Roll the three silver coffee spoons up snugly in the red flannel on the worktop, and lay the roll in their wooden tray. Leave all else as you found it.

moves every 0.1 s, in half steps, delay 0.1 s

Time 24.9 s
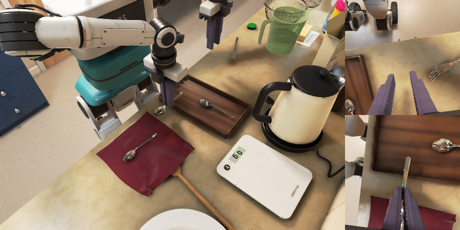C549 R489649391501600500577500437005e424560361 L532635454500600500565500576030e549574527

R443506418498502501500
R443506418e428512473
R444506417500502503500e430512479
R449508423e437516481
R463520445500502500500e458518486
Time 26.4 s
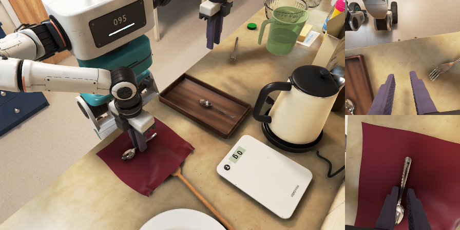C549 R468660360500600500576500435017e398569348 L532635454500600500565500576030e549574527

R500454500
R500466500e489506495
R500490500e491538481
Re494552477
Re496550481
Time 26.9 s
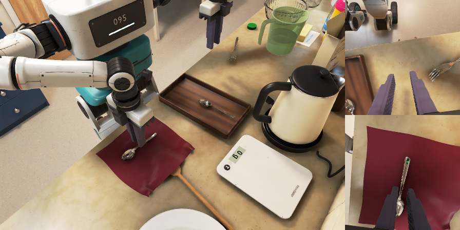C549 R468653360500600500576500435017e396571347 L532635454500600500565500576030e549573527

Re495548484
R500500500e497550485
Re501552487
R516490508500510500506e517534493
R541470522500528500500
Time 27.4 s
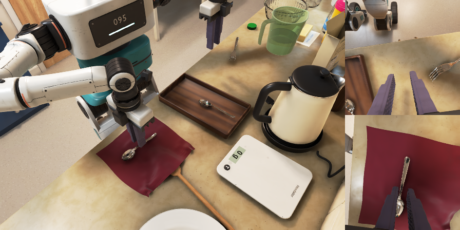C549 R468654360500600500576500435017e395585343 L532635454500600500565500576030e549574527

R564468537500542500500
R581484547500552500500
R589498551500556500500
R591500550499558498500
R589500551499560498500
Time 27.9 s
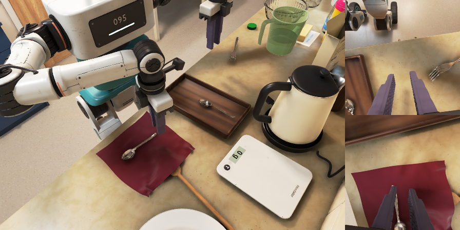C549 R486649370499600500544501410023e415582347 L532635454500600500565500576030e549573527

R589500551500560497500e586486547
R589502551500558497500
R591500550499558498500
R591500550500558500500
R591502550500558497500
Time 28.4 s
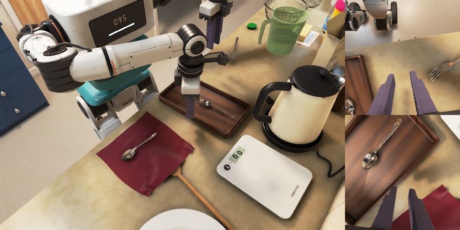C549 R511649385499600500488500401023e440580361 L532635454500600500565500576030e549574527

R583502546500554497500
R570500538499546498500
R548500525499532498500
R520500510499514498500
R504500499
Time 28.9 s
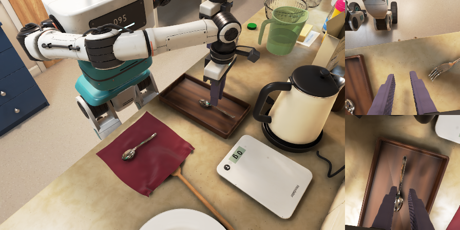C549 R531649396499600500446500416023e458583381 L532635454500600500565500576030e549574527

R500500497
hold
R500508500
R500520500
R499532498
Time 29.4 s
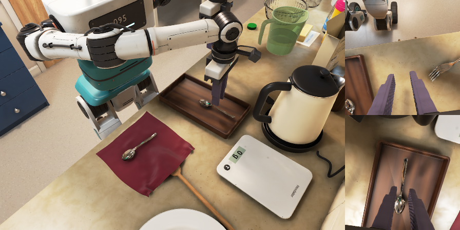C549 R531649396500600500445500417023e458583381 L532635454500600500565500576030e549574527

R499538498500498500500
R499536498
R498534501500498500500
R498524501
R500510500
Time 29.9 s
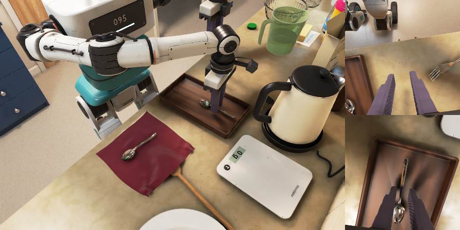C549 R531659396500600500446500416023e458588380 L532635454500600500565500576030e549574527

hold
R500500500
hold
R500500500500500500483
hold
hold
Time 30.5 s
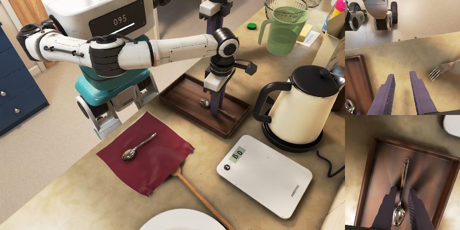C549 R531660396500600500446500416023e458588379 L532635454500600500565500576030e549574527

hold
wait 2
R500500500500500500497
hold
hold
R500474500500500500507
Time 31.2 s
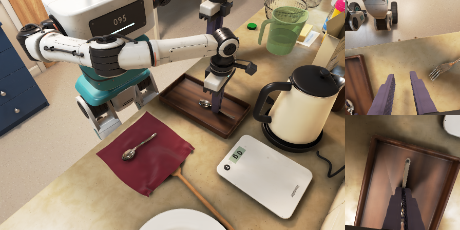C549 R531660396500600500446500416005e458588379 L532635454500600500565500576030e549574527

R495450496500496500500
R471444484500482500500
R446452470500466500500
R424474456501452502500
R412496450501444502500
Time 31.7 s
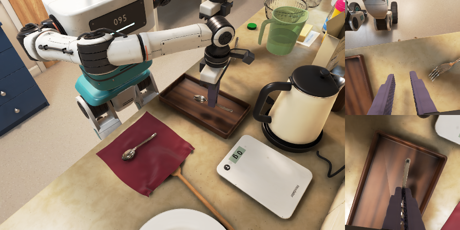C549 R525649393501600499458500409005e452582373 L532635454500600500565500576030e549574527

R407504447501440502500
R407506447501438502500
R405506448500438503500
R405506448500440503500
R405506448500440503500e407506457
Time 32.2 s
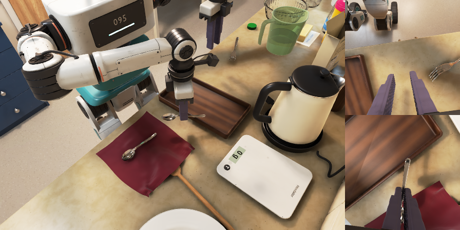C549 R500649378501600500514499401006e429581353 L532635454500600500565500576030e549574527

R407506447500440503500e405508465
R407506447500440503500e402516470
R411508449501442502500e406514479
R429516460501454502500e426516487
R454526474500470503500
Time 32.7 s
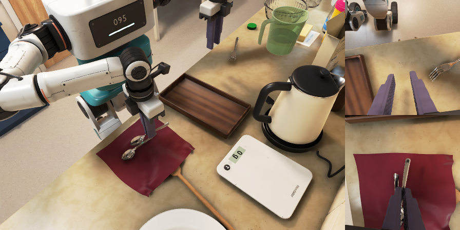C549 R474651364501600500565499424006e401585343 L532635454500600500565500576030e549574527

R478534486500484503500
R495538496498494501512
R500524500500500500500
hold
R500506500
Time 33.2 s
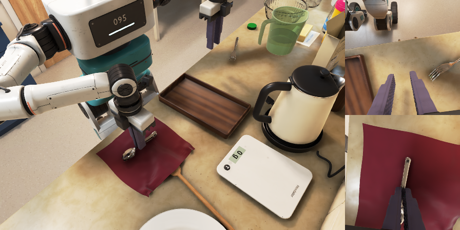C549 R468658360500600500576500435011e395589342 L532635454500600500565500576030e549573527

hold
hold
hold
hold
hold
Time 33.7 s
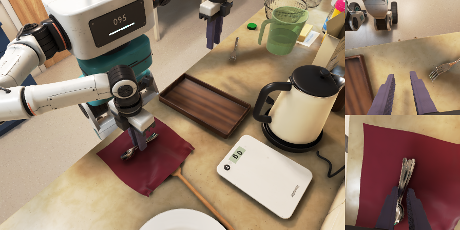C549 R468659360500600500576500435018e395589342 L532635454500600500565500576030e549574527

hold
hold
R500480500 L481504481
R497460500500498500512 L459508461
R490460497500486500500 L441512446
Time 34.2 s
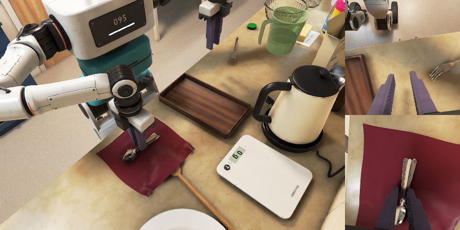C549 R468657360500600500576500434018e395589342 L531635453500600500565500576030e549572525

R480470497500472500500 L433514438e492444414
R472478498500458500500 L429514433e486446406
R466484497500450500500 L428514431e483456401
R463492497500446500500 L429516433e478464402
R460498497500442500500 L429516433e474470403
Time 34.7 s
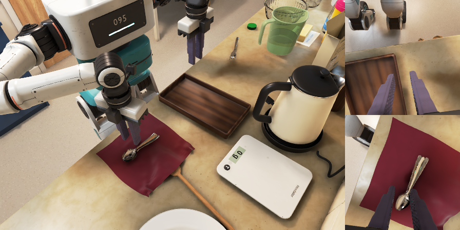C549 R462649359500600500592500460030e389587342 L513639436501600501565499576030e547558501

R458500496498440501500 L429514433e467478403
R459500495498440501500 L429514433e462484407
R460500497501440502500 L429514433e457490407
R459500498501440502500 L429514433e455496411
R459500498500442500500 L429514433e451502415
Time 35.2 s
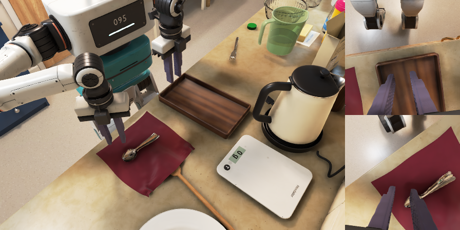C549 R451649358500600500599500516030e378589343 L494643417500600501565499576030e537552473

R460498497500442500500 L431514432e447506420
R463498497500444500500 L429514433e443510425
R466500497501448502500 L430514435e442514431
R470500497500458503500 L440514442e449516443
R479500498498468501500 L454510454e459514458
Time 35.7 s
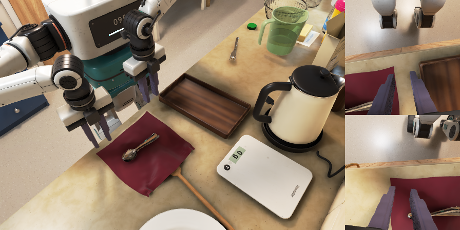C549 R440649358500600500577499564030e367592346 L474647399500600501565499576030e521554450

R488500501500482500500 L475504476
R496500501500494500500 L493500493
hold
hold
R498516501 L501518502
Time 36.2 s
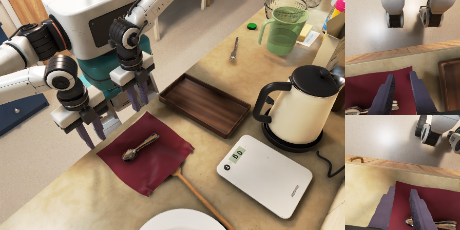C549 R437649357500600500566500576030e364592347 L467648392500600500565500576030e516556444

R498532504 L499534506
R496542505 L499544508
R496544508 L499546508
R496542508 L500542507
R496536505500500500470 L499536506500500500470e494508492
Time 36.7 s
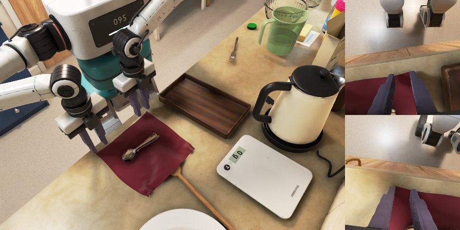C549 R436657359500600500566500575030e363595347 L467657394500600500565500576030e516559442

R499522506 L498522501
R503508508 L495506496
R508502511 L491504491
R510502510 L490504490
R506502505 L493504493
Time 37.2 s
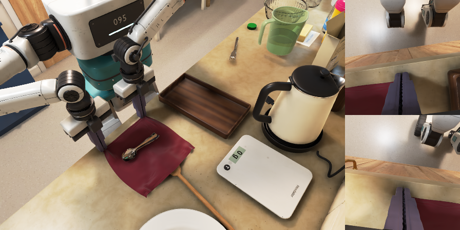C549 R437662361500600500566500575002e363597347 L466662393500600500565500576002e515561440

R504502505 L495504494
hold
hold
hold
R506482495505500504500 L505484496504500505500
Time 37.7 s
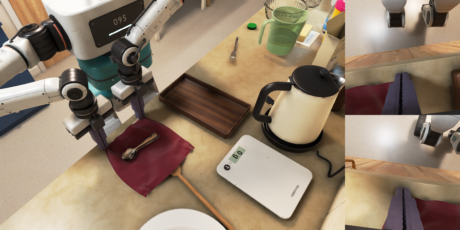C549 R438662362500600500566500575002e365597346 L465662392500600500565500576002e513561439

R512464489507500507500e527478493 L512464489506500508500
R520452483510500510500 L520452483510500510500
R525452480509500513500 L525452480512500513500
R530458473511500515500 L530458473513500515500
R536466469513500515500 L536466469512500513500
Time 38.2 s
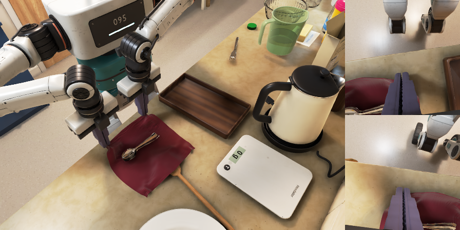C549 R443652358491599508566500575002e373592344 L470651388491599508565500576002e519564441

R540476466513500515500 L539478465512500513500
R542490462512500513500 L540490463512500513500e500534483
R542506462509500513500e568492498 L540506463511500512500
R539520465508500511500e568486502 L539520465508500511500
R533530471506500508500e557494503 L532530472507500510500
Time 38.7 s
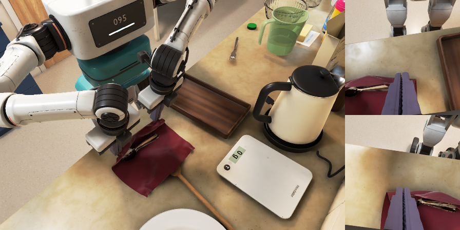C549 R454648348477595520566500575002e393590342 L481648378478595520565500576002e521573437

R525536477505500506500 L526534478506500508500
R515536484504500505500 L518536484505500504500
R511534487502500503528 L513534488504500502528
R503520490501500502500 L508520497501500502500
R497508492 L508506504
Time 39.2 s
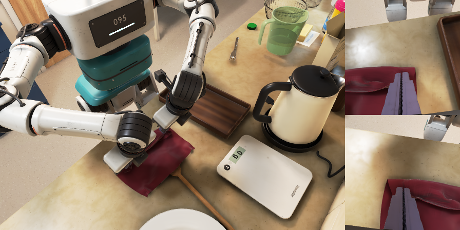C549 R459658343472593525566500575002e405592342 L487658374472593525566500576002e518586431

R491500491 L509500509
R490500490 L510500510
R493500493 L507500507
R496500495 L504500505
hold
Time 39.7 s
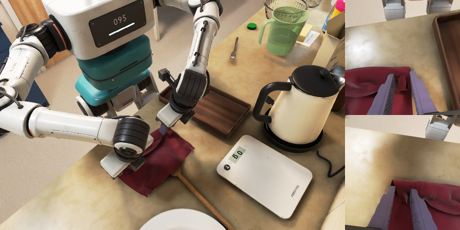C549 R458658341472593525566500575030e404592342 L489658376472593524565500576030e521585433

R499500498
L500500500
hold
hold
R505480496 L505480496
R513460488499500498500 L513460488499500498500
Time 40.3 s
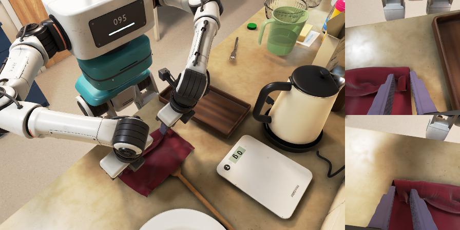C549 R457658341472593524566500575030e404592342 L489658376472593524565500576030e521585433

R538458470492500489500 L533458466490500490500
R559468452483500480500 L552470445483500480500e470478492
R574482439476500473500 L563482430477500472500e465482489
R579494435473500470500 L566492425473500470500e470488490
R569496445476500473500 L557496436476500473500
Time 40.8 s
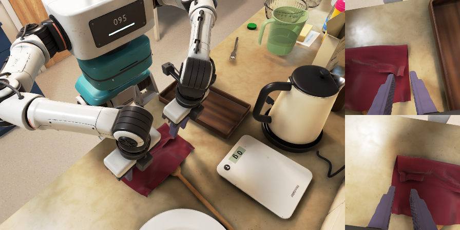C549 R469649331485598514566500575030e408588344 L499649365485598514565500576030e515581431

R552496460480500480500 L544498451482500479500
R528498477489500488500 L524498472489500488500
hold
hold
hold
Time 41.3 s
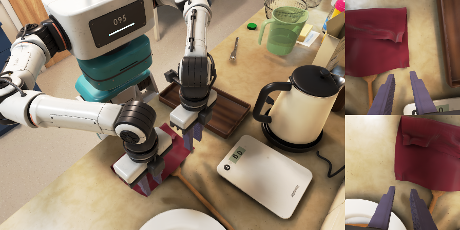C549 R481648322500600500566500575030e410587344 L509648354500600500565500576030e512580430

hold
hold
R498502501
hold
hold
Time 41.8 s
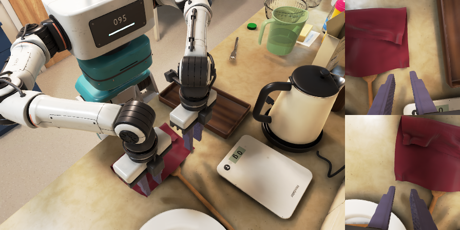C549 R481649322500600500566500575030e409587344 L509648354500600500565500576030e512580430

hold
R498516501 L500518500
R498534504 L500536500
R498544504 L498544501
R498544504 L498544501
R498542504 L500544500
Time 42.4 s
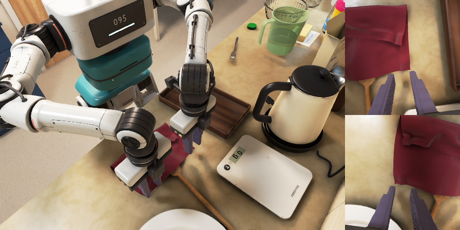C549 R480655322500600500566500575030e408590343 L509655355500600500565500576030e513582430

R497538502500500500470 L499538498500500500470
R501522504 L498522497
R505506506 L494506495
R507504510 L491504491
R509504509 L489504488
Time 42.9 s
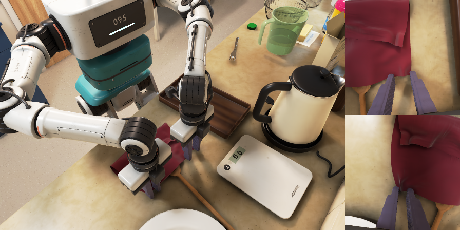C549 R480662324500600500566500575002e408594343 L508662354500600500565500576012e513587428

R509502509 L491504491
R506502505 L494504495
hold
hold
hold
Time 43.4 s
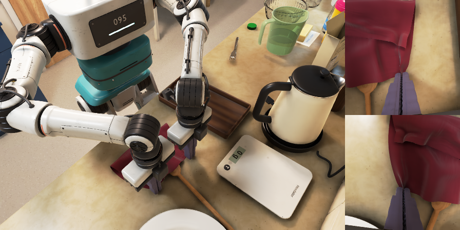C549 R482662325500600500566500575002e409593343 L507662352500600500565500576002e510588427

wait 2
Le503510498
Le509522499
Re498494501 Le509522499
L499504498e507524500
Le505528496
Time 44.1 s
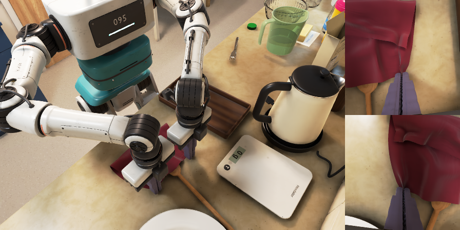C549 R482662325500600500566500575002e409593343 L506662352500600500565500576002e512591427

Le506524501
R498496501499500498500 L498498501e507514503
R495476506498500497500 L492478506499500498500e514500505
R487454512496500495500 L487456512496500495500e526478516
R477438519494500492500 L478440521493500490500
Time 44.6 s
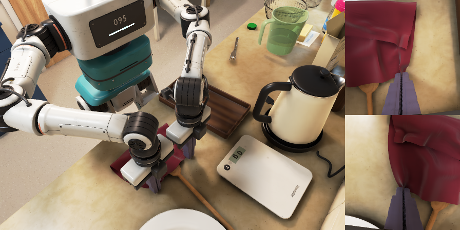C549 R481660326501600499566500575002e407592343 L506660352500600500565500576002e514595428

R470436527490500490500 L468436528490500490500
R460442534489500488500 L460440534489500488500
R455454540489500485500 L457452539489500485500
R450468544489500485500 L450468544489500485500
R447482546487500485500 L445484547487500485500
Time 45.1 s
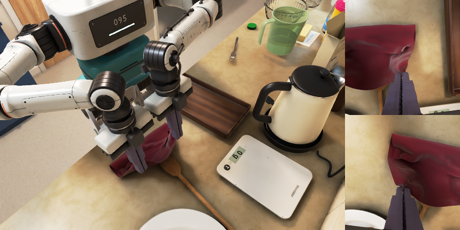C549 R472644334512599489566500575002e389586342 L497644360512599489565500576002e523584434

R445500547485500483500 L445500550485500483500e503472510
R447518546487500485500 L448516548485500483500
R450532544488500487500 L449532545489500485500
R455542540489498488500 L452544540492500489500
R460550537493498490500 L460548534493500490500
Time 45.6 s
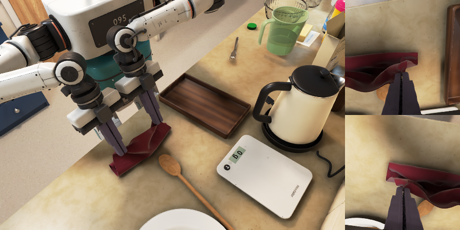C549 R458646346527593476566500575002e366590346 L482646373527593476565500576002e523579436

R468550531496500495500 L468550528495500494500
R480546520499500498500 L480548520
R487538509500500500528 L489536513500500500528e500524493
R491520501 L497518507e506518498
R494504495 L505506506
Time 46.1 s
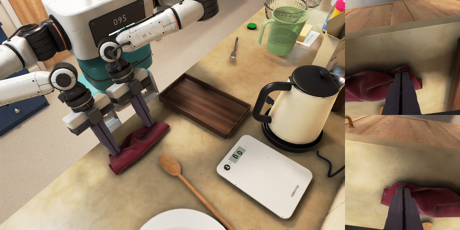C549 R450658353532591472566500575002e356596350 L474658380532591473565500576002e519583432

R490500490 L510500510
R490500490 L510500510
R493500493 L507498507
R496500495
L501500502
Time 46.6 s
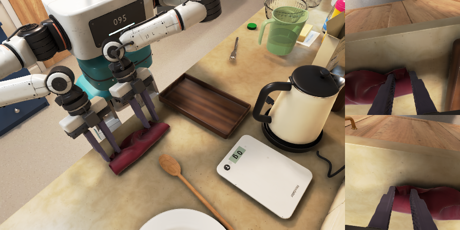C549 R448659351532591472566500575030e353597351 L476659382532591473565500576030e521584433

hold
hold
R499492498508500511500e522484489 L498490501509500513500
R497482500520500525500e548470478 L498480501520500525500
R500470500533500538500e574458469 L503472500533500538500
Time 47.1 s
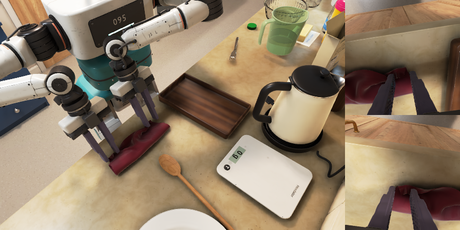C549 R447657351526594477566500575030e355596351 L476657383526594477565500576030e523584434

R499462498542504544530e595460468 L502464503538496546530
R502468496534528530500 L506470501526472536500
R505480494519556513500 L508482497511446519500
R505488489508570504500 L509488496503430508500
R508492487504574502500 L513492493499426506500
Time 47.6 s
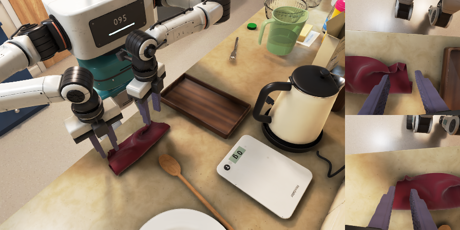C549 R448650350500600502584499554035e373588344 L478650382498600500541501591059e529589437

R509494486504576499500 L515494494498424504500e511488512
R510494483504576499500e501492502 L515494494500424503500
R508494484504574499500e501490502 L514492495499426506500
R510494483504574499500e501490502 L515494494499426506500
R510496483503574500500 L518496494501426504500
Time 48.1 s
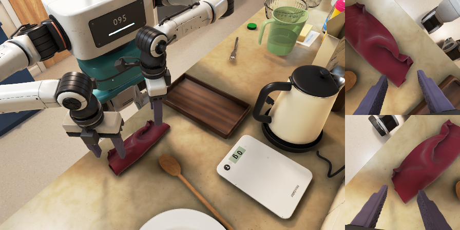C549 R451648345503600506597498477060e374586345 L482648381494600496464501593060e533586441

R508496484503570500500 L513496493501430504500e507480513
R506496488503552500500 L508496497500448503500e487416519
R505496494503534500500 L506496498498468501500e467378526
R504496495502526499500 L508496497498474501500e455388523
R502500496502516499500 L506498498500482503500e466434515
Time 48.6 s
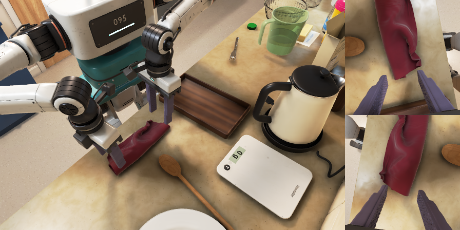C549 R452647342505600507579500438060e374585345 L485647380494600494428500570060e530570445

L504498499
L503500500500500500500
L500500500
hold
R497512500 L498512501
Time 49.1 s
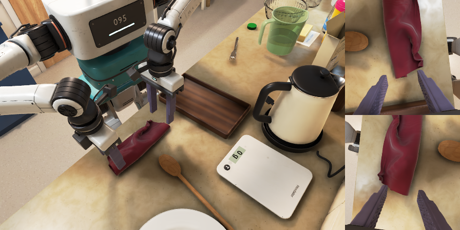C549 R452647342506600507576500434060e374585345 L485647380494600493424500565060e526562447

R497530500 L498530501e495504494
R494542499 L498544501e491502491
R494546499 L500548503e492504489
R494546499 L500546503e492506489
R496544498 L501542502e492506489
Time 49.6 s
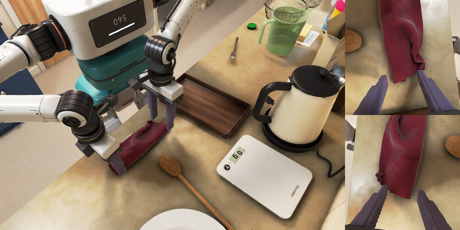C549 R451658342506600507576500435060e373589344 L485658380494600493424500566060e524563445

R496530498 L500528500e494504492
L500512500
hold
R501498502500500500460 L500498500500500500460
R500500500500500500460 L500498500500500500460
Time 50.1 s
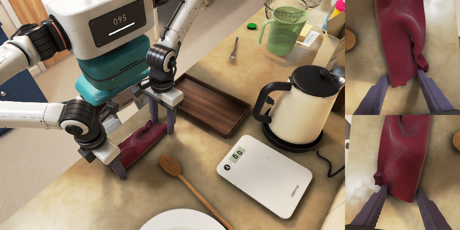C549 R451661341506600507576500435060e372590344 L485662380494600493425500566060e524564444

R502500499500500500460 L500500500500500500460
L500500500
R500500500500500500460 L500500500500500500460
R500500500500500500490 L500500500500500500490
R500500500500500500490 L500500500500500500490
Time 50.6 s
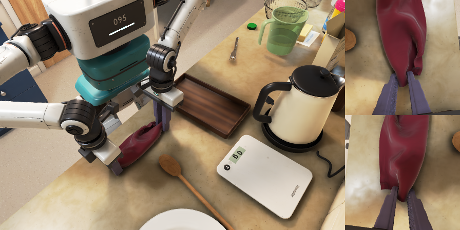C549 R451661341506600507576500435019e372590344 L485662380494600493425500566020e524564444

R500500500500500500492 L500500500500500500490
R500500500500500500491 L500500500500500500494
hold
R500500500500500500497
hold
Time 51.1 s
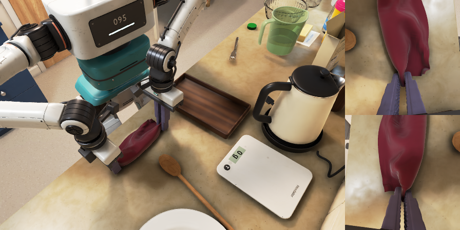C549 R451661341506600507576500435005e372590344 L485661380494600493425500566009e524564444

hold
hold
R500476500 L500476500500500500497
R501450504500502500508 L502452499500502500504
R505440516498510501500 L513440501500508500500
R509442533498520501500 L528442502500520500504
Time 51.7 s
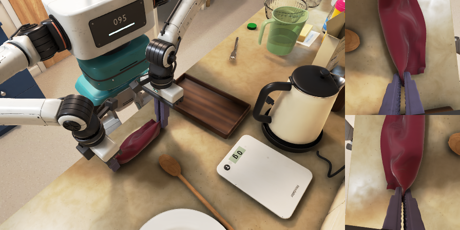C549 R451656342506600507575500434005e372589344 L485656380494600493425500566008e524562445

R516454553500534500500 L551454502500534500500
R521468569502546499500 L568468505502546499500
R526474577502550499500 L572474504502550499500e534516523
R529474580502552499500e536464501 L570476501500550500500e526514518
R533474583503552500500e547458503 L564476500500552500500
